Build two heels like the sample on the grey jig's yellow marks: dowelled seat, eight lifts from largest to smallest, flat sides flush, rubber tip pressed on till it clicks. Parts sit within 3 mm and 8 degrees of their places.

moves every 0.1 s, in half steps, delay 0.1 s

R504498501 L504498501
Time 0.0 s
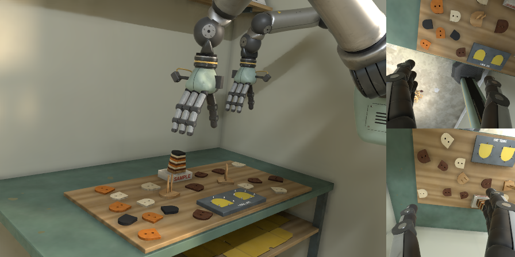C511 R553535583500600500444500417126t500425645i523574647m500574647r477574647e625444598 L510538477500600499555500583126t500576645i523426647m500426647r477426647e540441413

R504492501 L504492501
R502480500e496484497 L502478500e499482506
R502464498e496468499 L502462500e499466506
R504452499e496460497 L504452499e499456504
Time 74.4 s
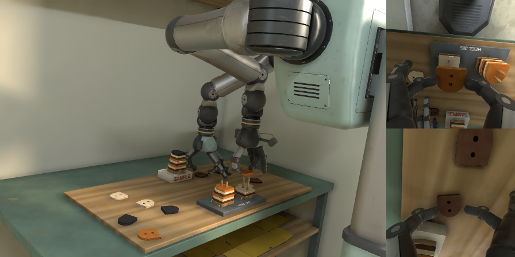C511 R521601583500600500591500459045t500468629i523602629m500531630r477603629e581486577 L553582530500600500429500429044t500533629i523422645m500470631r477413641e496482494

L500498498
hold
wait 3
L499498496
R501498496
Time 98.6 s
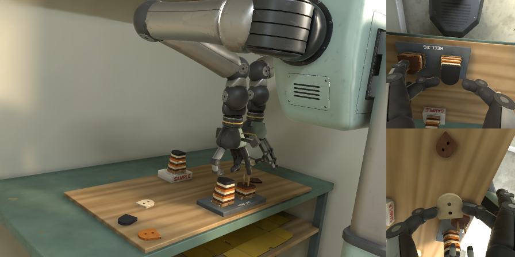C511 R560579553500600500592500461040t500469629i523588640m500527631r477591638e613470587 L535577509499600502429501430039t500530629i523414641m500473630r477414641e477476478

R493500462500448500500r500495503 L467474457500506500500i500487491m500495503r500487491
R491498460500448500500t500510496i500496502r500493504 L447490435500510500500i500490492r500490492
R493498462500450500500i500498501m500485493r500493504 L430508418498512500500i500493494
R493498462500448500500r500494503 L416528403500514500500r500497497e437512389
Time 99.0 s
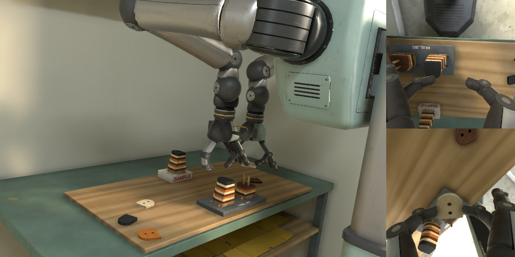C511 R558579545500600500600500500040t500469629i523581644m500527631r477586641e606470586 L526573499499600501425500434052t500536632i523400632m500466634r477400631e469472469

R493498462498448500500t500509497i500498501m500485494r500495503 L409546396500516500500i500497498e439522369
R493498462498448500500r500495502 L406560391500516500500e446534352
R493498462500450500500 L408570394500516502500i500497497
R494500464500454502500 L413572399500516502500e479552338
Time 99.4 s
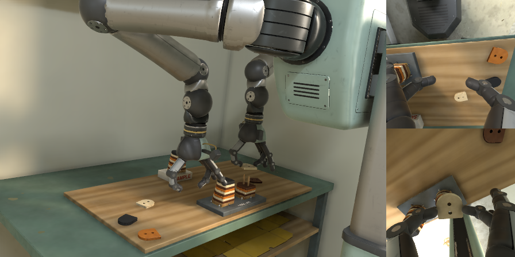C511 R556579537500600500592500539040t500468630i523580645m500527631r477580644e599469584 L505585476500600501417500444052t500536633i523399631m500466634r477398629e456476440

R496502469500458502500m500486494r500499501 L421566410500514502500e498552347
R498506475500464500500 L435556425500512502500e510544370
R499508482500472500500 L450542442500510502500e515530405
R500508488500482500500 L466528461500506502500e512514445
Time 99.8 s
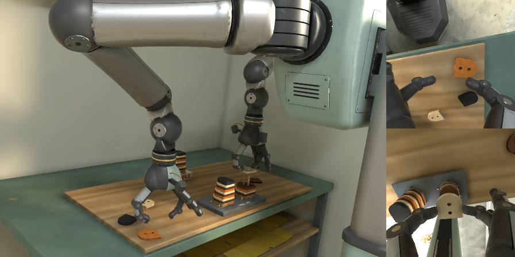C511 R555580531500600500576500565040t500468630i523579645m500527631r477578645e592469582 L489599457500600500412500452052t500536632i523398629m500466634r477398629e454487407

R501504494500490500500 L481516480
L494506491500502500500
hold
hold
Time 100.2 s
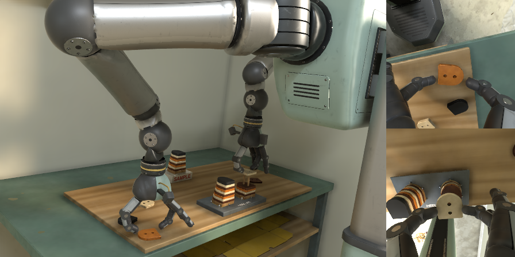C511 R554581530500600500571500570040t500468630i523579645m500527631r477578646e589470581 L485602453500600500411500455052t500536632i523398629m500466634r477398629e456488398

L502498500
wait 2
R504500501 L504498503
R506500501 L506498503
L504498503
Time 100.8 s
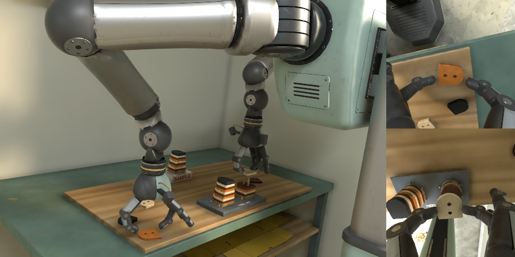C511 R555581530500600500571500570040t500468630i523579645m500527631r477578646e589470581 L485602453500600500411500455052t500536632i523398629m500466634r477398629e456488398

hold
R502500500
hold
R502500500500498500500 L502500498
R504500501502498500500 L503506496500502502500
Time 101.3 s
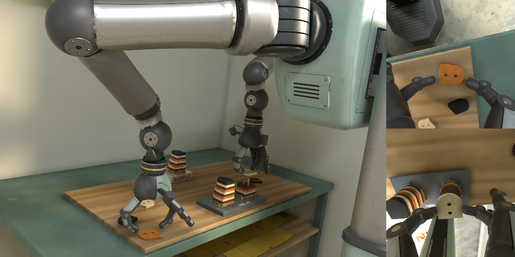C511 R555581530500600500571500570040t500468630i523579645m500527631r477578646e590470581 L485602454500600500411500455052t500536632i523398629m500466634r477398629e456489399

R504502501504498501500 L503510494500504502500
R504504501 L503514496
R502506500502500500500 L500514498t500497497m500502497
R502508500 L502510500t500495497m500504497
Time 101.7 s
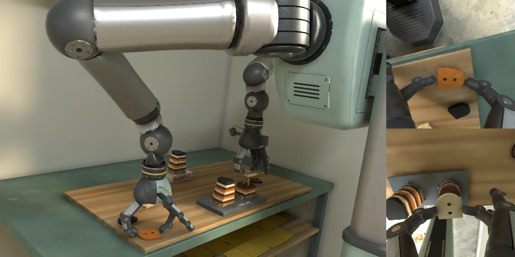C511 R555582530500600502570498571040t500468630i523579645m500527631r477578646e589471581 L485605453500600500410500456052t500536632i523398629m500466634r477398629e456490399

R502508498 Lm500504497
R502510498 Lt500501501m500500499
R502516500 Lt500499501i500501501m500505499r500501501
R502526500e491514496 Li500504504r500502502
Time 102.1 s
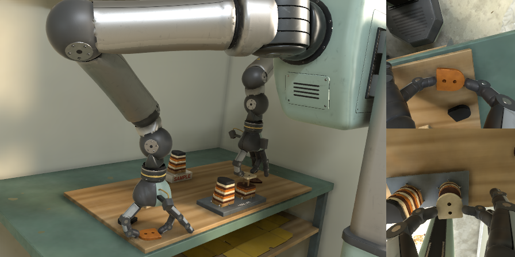C511 R555584530500600503571498571040t500468630i523579645m500527631r477578646e588472580 L485606453500600500410500456048t500534630i523398629m500468631r477398629e456490399

R504532501e489520496 Lt500497499i500505505m500505498r500503503
R502528498 Lt500496497i500505504m500505498r500504503
R502518498t500505498m500492497 L502496498t500495497i500502501r500505504
Rt500501500m500499500 L502492498i500501501r500505504
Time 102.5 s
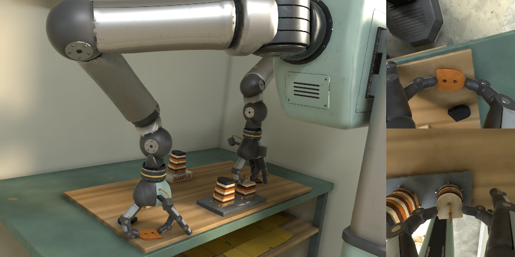C511 R555591530500600503571498571040t500468630i523579645m500527631r477578646e586476580 L485606453500600500410500456045t500533630i523403634m500470630r477402632e456490399

Rt500499500m500501500 L502486500t500497498i500503502
R502496500 L502480500t500497499m500505499
R502492500 L504468503t500494499i500502501m500508498r500503502
R502484500t500498500i500509495m500503500r500509495 L509450506500504500500i500503502m500509498r500503502
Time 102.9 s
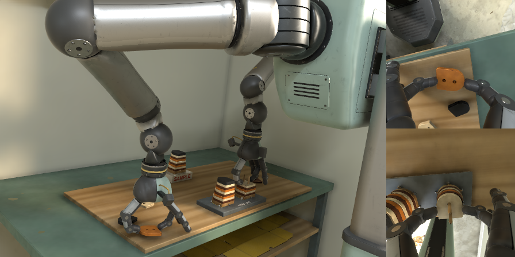C511 R555591530500600503571498571042t500468630i523579645m500527632r477578646e586477580 L485602453500600500410500456044t500532629i523406636m500470631r477405636e456489398

R504468501t500495503i500514492m500506501r500517490 L519432518500510500500i500504502m500510497r500504503
R506448503t500496502i500517489m500506502r500517489 L534418535500516498500t500494498i500505503m500512496r500504503e490462543
R508438514500504500500t500498501r500513491 L551416554500524500500t500493498i500504503m500513495r500504502
R512440533500510500500i500509493r500510492 L568428572498534500500t500492498i500503502m500514495r500504502
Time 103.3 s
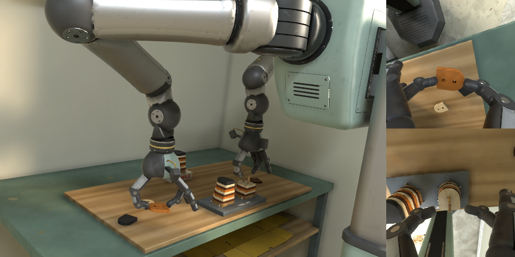C511 R555582531500600503571498571050t500464631i523594636m500533633r477594636e588472581 L490587459500600501406500465043t500531629i523410638m500470631r477410639e455483401

R518462556498516500500i500507495m500501500 L582448586498540500500i500503502r500503502
R528500578498522500500 L589472594498544500500t500491497i500504502m500515494r500503502e510486669
R535536598498528500500i500502498r500502498e599536528 L590490598500546500500i500504502m500516493r500503502e525494671
R539562611500532502500e607560526 L591496600500546500500t500490497i500504502m500517493r500504502e546500659
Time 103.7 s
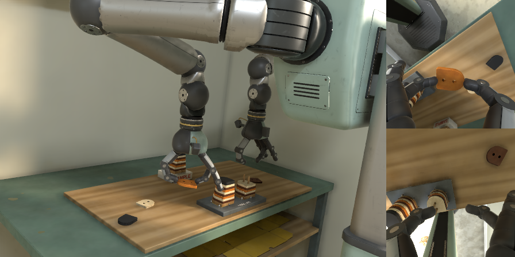C511 R560578545500600502580499560052t500465631i523601630m500534633r477601630e602466585 L507578478500600500400500495043t500531629i523414641m500470631r477414641e454478432

R540570613500532502500i500502498r500501499e603570517 L592498598500546500500e560478651
R539570609500532500500i500503497e582558507 L590500596502548500500t500489496i500504502m500519492r500504502e574476640
R536564594500528500500e555540500 L588500596502548500500e576488618
R525550574502522500500 L586498595500546498500i500504502m500520491r500504502
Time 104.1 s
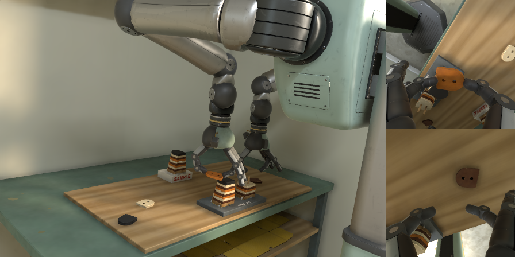C511 R568593570500600500592500539052t500465631i523600631m500534633r477602629e624479589 L527578501499600500405499531043t500531629i523418643m500470631r477418643e467474466

R518536554502516500500 L583500592502544500500
R510522532502510500500 L576506585502540500500
R505512515502506500500e506514499 L568512573502536498500
R503502505e504512499 L556516559502530498500i500502501r500502501
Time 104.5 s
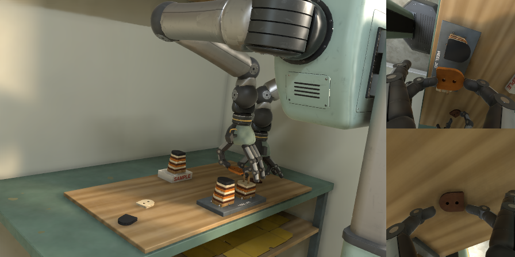C511 R571601580500600500596500529052t500465631i523600631m500534633r477602629e629483588 L546578521500600499420500560043t500531629i523421644m500470631r477421644e486475487

L539516542502522500500
L526512527502514500500
R499498496 L514506515502506500500e516514511
L503500505502502500500
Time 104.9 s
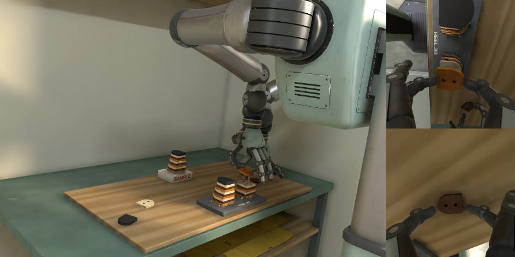C511 R572601581500600500596500528052t500465631i523600631m500534633r477602629e630485588 L554582530500600499429500571043t500531629i523422645m500470631r477422645e497477495

hold
L501498496
hold
hold
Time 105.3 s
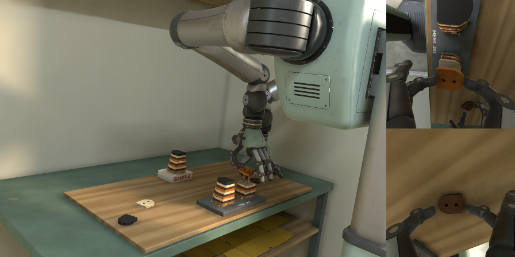C511 R571601581500600500596500528052t500465631i523600631m500534633r477602629e630485588 L554582530499600500430500571043t500531629i523422645m500470631r477422645e498479495

hold
R497498495 L499500494
L497500493
hold
hold
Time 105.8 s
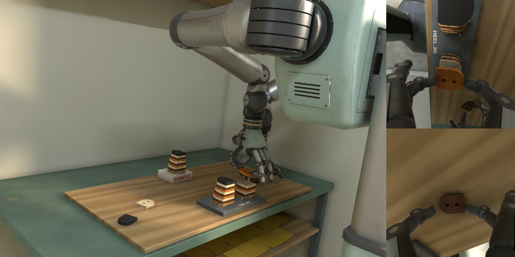C511 R571601581500600500596500528052t500465631i523600631m500534633r477602629e630485588 L554582530499600500430500571043t500531629i523422645m500470631r477422645e498479495

hold
R502502498 L500498498496500491500
R504506501 L500500498491500482500
R504512501 L498502500491500484500
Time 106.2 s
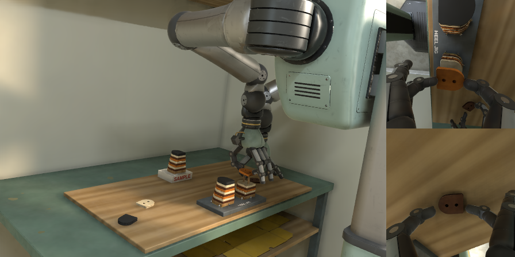C511 R572601581500600500596500528052t500465631i523600631m500534633r477602629e630485588 L554582530504600498430505571043t500531629i523422645m500470631r477422645e496479494

R500514498t500502498i500502498m500498498 L498504500
R500510498t500505498m500495498 L500506498498500498500
R502504498m500495498 L503508496
R501500496i500503497m500496499 L501510496
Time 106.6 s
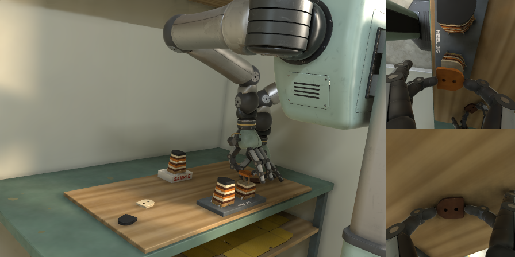C511 R572604581500600500596500528046t500467630i523599632m500531632r477602629e629487588 L554584530510599494430511571043t500531629i523422645m500470631r477422645e494481493

Rt500498501m500501500 L499512496
Rt500501501i500502498m500496499r500498502 L498518498
Ri500501499r500497503 L498522498
Rt500503498i500500499m500494498r500496504 L500522498
